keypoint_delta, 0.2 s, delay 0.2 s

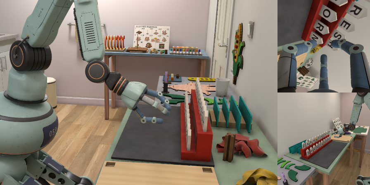R 89 337 945, 86 50 -14, 49 -87 -10, 39, tips 0 -27 147, 24 14 146, -24 14 146. Base. Camera 1204, 1 27 96, 100 -2 0

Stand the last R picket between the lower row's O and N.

R473473490498505502503498501t500500500i501501500m500500500 B500500500
